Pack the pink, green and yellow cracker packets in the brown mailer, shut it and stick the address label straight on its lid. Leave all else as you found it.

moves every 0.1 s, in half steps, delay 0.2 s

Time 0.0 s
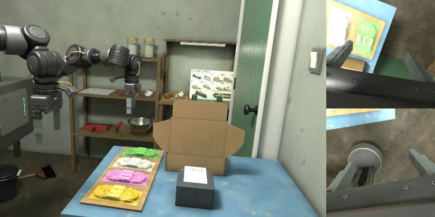C514 R417573441500600500497500400110e362500409 L467577546500600500503500600110e405520563

hold
R500496500 L500496500
R500490500e500490500 L500490500e500490500
R500478500e500478500 L500478500e500478500
R499468502e501466498 L500466500e502466501
R499458502e500458500 L499458502e500458500
R500448500e499452502 L500448500e497452496
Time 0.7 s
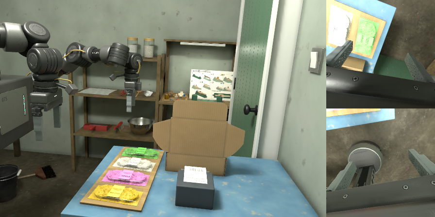C514 R417570441500600500497500400110e362499409 L467574546500600500503500600110e405518563

R500440500e497448505 L500440500e492440503
R500444500e498448504 L500444500e495442502
R497448501e499452502 L499448502e497446505
R498452499e500454500 L500454500e499452502
R500454500e500454500 L500452500e499452502
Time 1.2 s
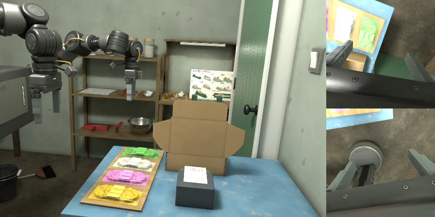C514 R417557441500600500497500400110e362487410 L467561546500600500503500600110e404505563

R500456500e500456500 L500456500e501458498
R500454500e500454500 L500454500e500456500
R500452500e500454500 L500454500e500452500
R500454500e500454500 L500454500e501456498
R499454502e500454500 L500454500e501456498
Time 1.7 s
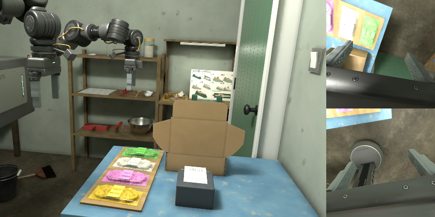C514 R417545441500600500497500400110e362475410 L467550546500600500503500600110e404494563

R500454500e500454500 L500454500e500454500
R500454500e500454500 L499452502e499452502
R500454500e500454500 L499454502e500454500
R499456502e501454498 L500454500e501458498
R500452500e500452500 L500452500e500452500
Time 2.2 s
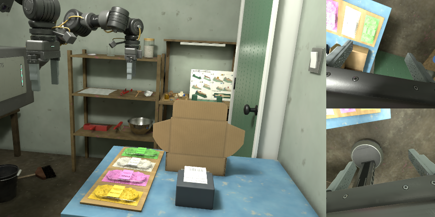C514 R417534441500600500497500400110e362464410 L467539546500600500503500600110e404483563

R500452500e500452500 L500452500e499450502
R500452500e500454500 L500452500e500452500
R499454502e500454500 L500454500e501458498
R500458500e501456498 L500458500e504464495
R500466500e503460495 L500468500e507466499
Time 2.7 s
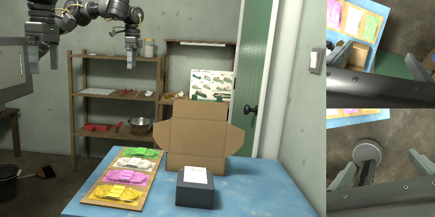C514 R417522441500600500497500400110e362452410 L467527546500600500503500600110e404471563

R500478500e503472495 L500478500e506476501
hold
hold
hold
hold
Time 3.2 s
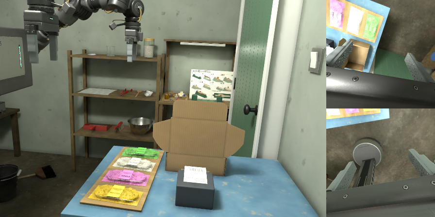C514 R417517441500600500497500400110e363444409 L467521546500600500503500600110e406464563

hold
R500520513498498499500 L499498502497516501493e498484519
R500546527496494498500 L501498503493532501486e494472539
R497572543494492499500 L502500505490550502500e494466555
R494586555494488499497 L498504508486560502491
R486590562496484498500 L493508510484566501500
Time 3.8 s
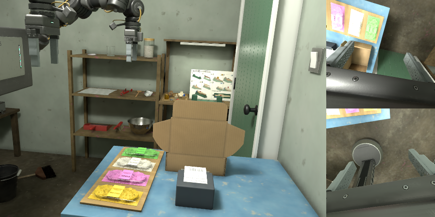C514 R417520443500600499498499400110e365445409 L467521546499600499513501599098e405462567

R480592561501480498500 L489514510484568501493
R479592559503472499500 L477522511484568497500
R483596554503462499500e566552510 L466528515485566495493
R493598552504454495500 L456530528488562488500
R502598552508448493497 L449534538493560481493e478476616
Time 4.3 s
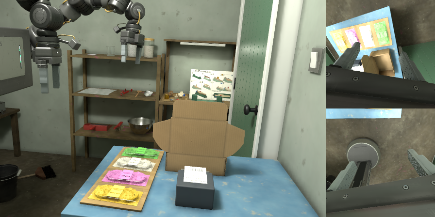C514 R414543457502600496513496401107e378453411 L465524548495599488563513577082e405456582

R505596549511444492500 L448530544499558475500e473476611
R504596548511444490500 L449526547505558471493e472482595
R502596547515446487500 L458520546508560473500e474488572
R499598548518448486500 L464518543511564477493e480496557
R494598550519450484500 L472518535513564482500e486498540
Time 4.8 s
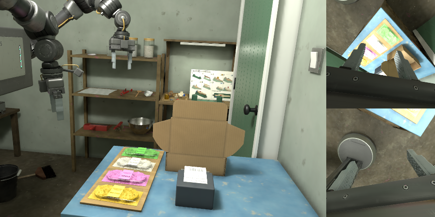C514 R413567469507600504554499416104e394468414 L454532557504599485594501535061e401451608

R487594549519456484497 L474518532516564485493
R483582545516464485500 L473520529516566490500e491498523
R484560534513474486500 L473516525514564493493e498506523
R491534520507484490500 L477514520511556496500e498506519
L483512516507544499500
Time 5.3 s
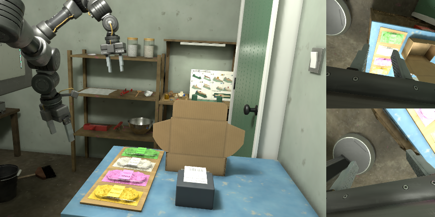C514 R411590482514597522582502443101e403491413 L446537566513599491597485480047e396450618

L489506510504526500500
hold
R498500499 L500500500502502501500
hold
L500500500
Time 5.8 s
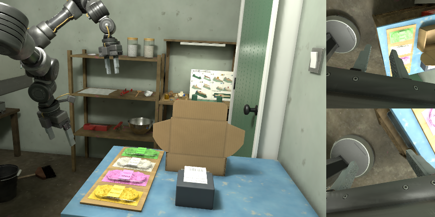C514 R410594484516595526586499449101e404496413 L442539569512599493585486450040e396451621

hold
hold
hold
hold
hold
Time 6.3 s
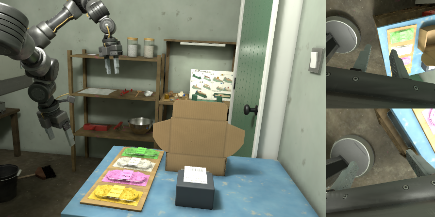C514 R410594484516595526586500449101e404496413 L442539569512599493585486449040e396451621

B500500502
B501500507
B503500516
L499500502 B505500525
R503500504 L500500504 B507500533
B509500540
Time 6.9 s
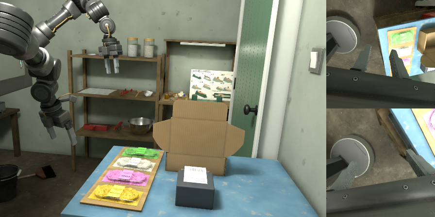C514 R412594487515595527588500452101e407496415 L442539572512599494587486452040e395451623

B510500548
L499500502 B511501555
B512501561
L498500504 B514501566
R499500502 B515501572
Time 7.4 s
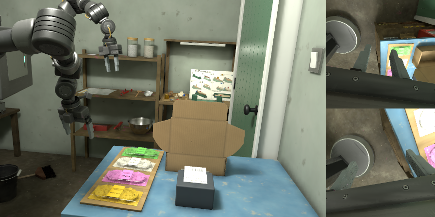C514 R423594505510595529594500467101e428496432 L438539595513599496594486467040e383451635

R501500503 B516501577
B516501579
B516501582
B517502586
B517502586
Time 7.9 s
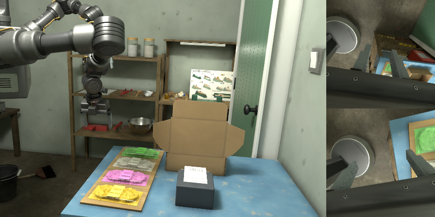C514 R433595537502595531600500494101e457496467 L423539627513599499599486494040e361451651

L497500501 B518502586
B518502585
B518502584
B516502581
B516501578
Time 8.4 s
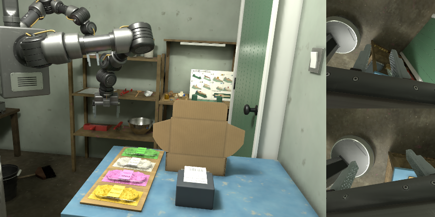C514 R433594576493595530597500525101e478496517 L396539659513599503596486525040e329451662

B515501575
B514501570
B513501566
L501498498 B512501560
B511501553
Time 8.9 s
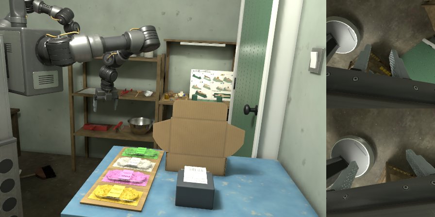C514 R423594609485595527586500550101e483496565 L365539678512599507586486550040e299451663

B510501546
B508501539
R502500496 L503500499 B506501531
B504501523
B503501515
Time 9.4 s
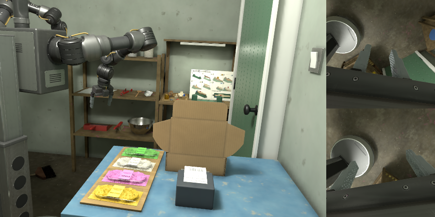C514 R413594627481595524576500565101e479496597 L343539686511599509576486564040e280451659

L504498497
B504501497
R503500499 B511501489
B520500480
L503504508500500500500 B528500469
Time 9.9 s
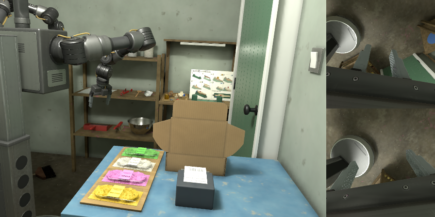C514 R411594631480595523574499567101e477496605 L340538687510599509574486566040e276451658

B535499460
R504502502 B543498453
L504500500 B550498446
B556497442
B560496437
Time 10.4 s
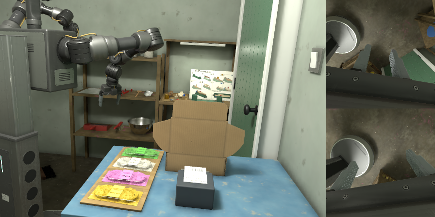C514 R427594638483595525581499558101e488497605 L362539703512599508581486557040e293451678

R504502502 L504502502 B565495433
B569495431
B572495429
B573494428
B575494426
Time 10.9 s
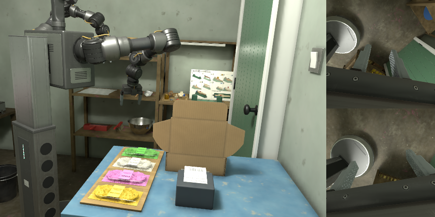C514 R459594646489595528592499538101e510497600 L411539723513599505592486538040e336451714

B575494428
B573494431
R501500498 B570494434
B568495437
B564495442
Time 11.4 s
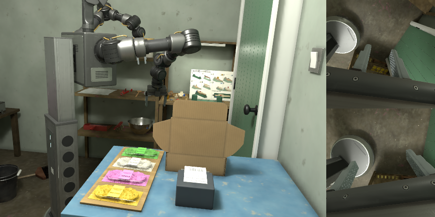C514 R498595646497595530599500512101e534497587 L472539733514599502598486512040e396451744

B559496445
B554496450
B547497458
B540497464
R496498500 B533498471
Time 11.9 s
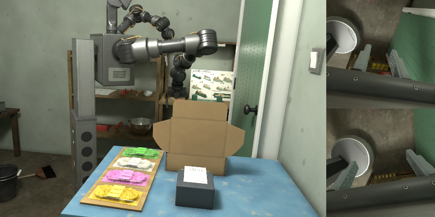C514 R528595638503595530600500491101e552497573 L521539729514599499599486491040e452451756

B525498479
B517499487
R496498503 L494498504 B508499494
B503499496
B501499490
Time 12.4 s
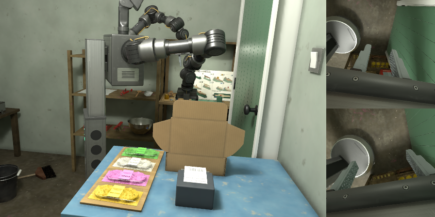C514 R541595634506595530598500482101e560497565 L542539724513599498598486482040e479451757

B503499481
R502500496 L504500495 B505499472
B507499464
B507499459
B509498452
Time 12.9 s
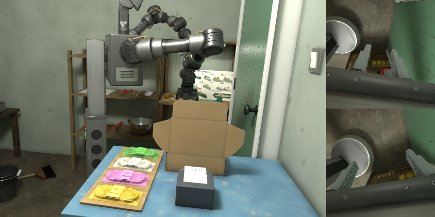C514 R541594628508595530597499476101e558496560 L548539719514599497596486477040e486451756

R496498498 L496498500 B510498445
B511498439
L502500496 B512498435
B514498429
L502500496 B514498426
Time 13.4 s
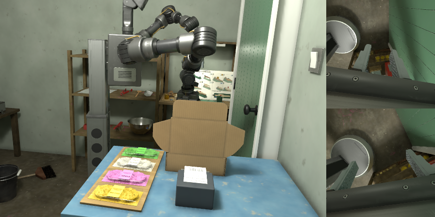C514 R542594607514595527590499457101e545496538 L566539695513599494589486458040e512451744

B514498422
B514498420
B515498417
B515497416
B515497415
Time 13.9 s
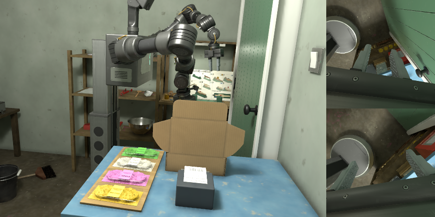C514 R536594578521595523575500433101e519497512 L584539655510599491574486434040e546451719

B515497419
B515497422
B514497424
B513497427
B512497431
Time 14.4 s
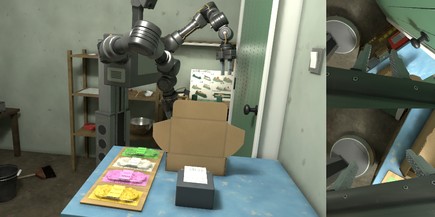C514 R520594551527595515551500414101e484497493 L590539609507599488550486415040e572451681

B511498437
B510498443
B509498448
B508498455
L501500503 B507498464
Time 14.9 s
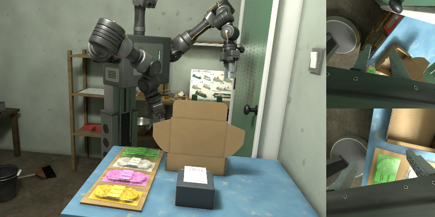C514 R502594534530595508529500404101e452497486 L584539574504599487528486405040e585451647

B505498472
B503498479
R503500504 L502500505 B502498487
hold
B500498496
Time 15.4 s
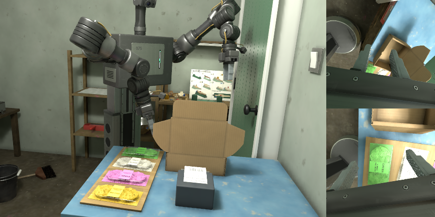C514 R493594528530595505518500402101e437497485 L579539559503599486518486403040e587451629

B500498495
B501498493
L498498499 B501498492
B501498492
B502498491
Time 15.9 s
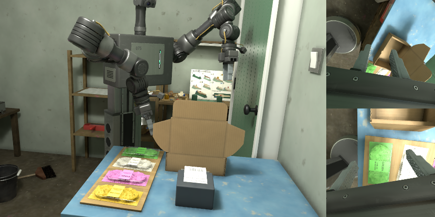C514 R492594527530595505517499401101e435497485 L578539557502599486516486402040e588451627

B502498490
B502498490
B502498489
B503498486
B503498486
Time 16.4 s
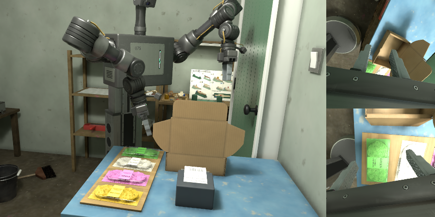C514 R489594526530595504513500401101e430497486 L576539552502599486513486402040e588451622

B503498485
B503498485
B503498484
B503498483
B503498482
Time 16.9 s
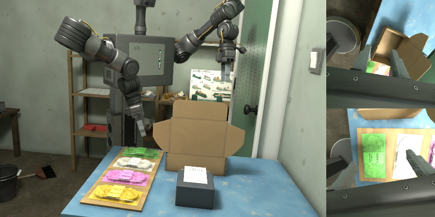C514 R484595523531595502507500400101e423497486 L572539544501599486507486401040e588451613

B502498482
B502498482
B503498481
B503498481
B502498483
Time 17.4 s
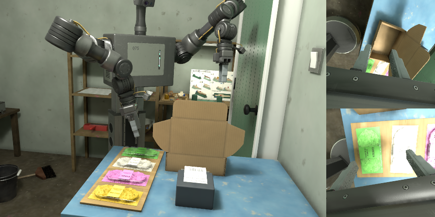C514 R477594520531595500501500400101e415497488 L567539536500599486501486401040e588451604

B502498484
B502498483
B502498484
B501498485
B501498486
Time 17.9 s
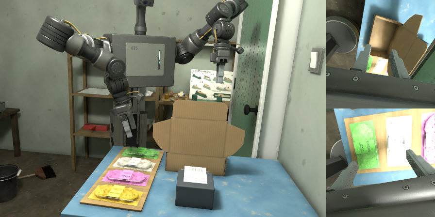C514 R472594518531595498495500400101e407497489 L562539528499599486495486401040e587451594

B501498486
B501498487
B501498489
B501498490
B500498492
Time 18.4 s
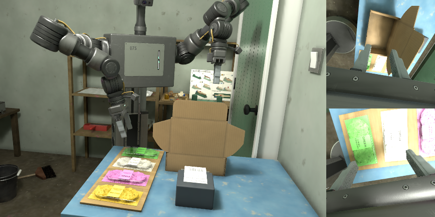C514 R467595516530595496490500401101e400497491 L558539522499599486490486402040e586451587

B500498494
B500498495
B500498496
hold
hold
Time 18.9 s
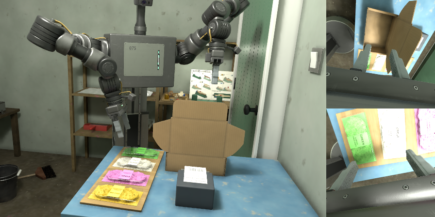C514 R464594516530595496487500401101e397497492 L555539519498599486487486402040e585451583

hold
B500500500
hold
hold
hold
hold
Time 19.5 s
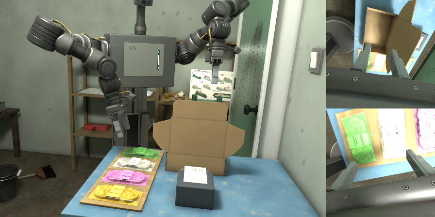C514 R464594516530595496487500401101e397497492 L555539519498599486487486402040e585451582

hold
hold
hold
hold
hold
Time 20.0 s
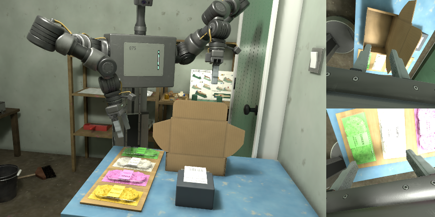C514 R464594516530595496487500401101e397497492 L555539519498599486487486402040e585451583

hold
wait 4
R509520522
R520542543500500500503
R527556559
R528554558500500500505
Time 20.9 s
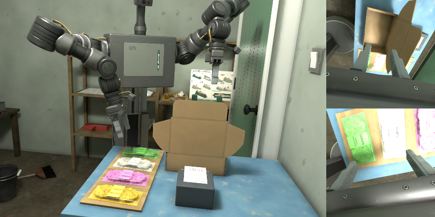C514 R465595517530595495487499401101e398497492 L555539519498599486487486402040e585451583

R527554559
R523550553501500498500
R514532536
R506514516
hold
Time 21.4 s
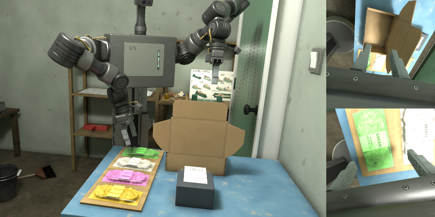C514 R471609531530595496487500401106e417512490 L555539519498599486487486402040e585451583

R500500500
hold
R512512497
R532534493e524528505
R544550492500500500497e533540505
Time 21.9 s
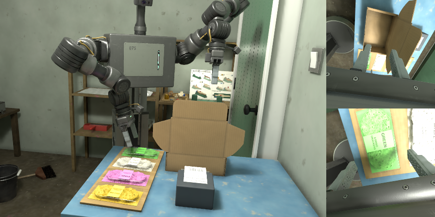C514 R472611533531595496487500401106e418514490 L555539519498599486487486402040e585451583

R539554492
R524542496500500500497
R509524500
R502508501500500500497
hold
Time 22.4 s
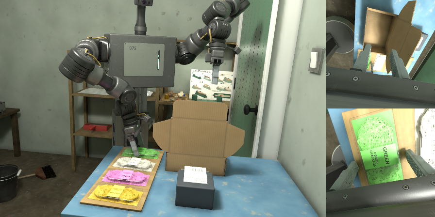C514 R480622531530595496487500401100e424523491 L555539519498599486487486402040e585451583

R500500500500500500497
hold
R500498500500500500497
hold
R500500500500500500497
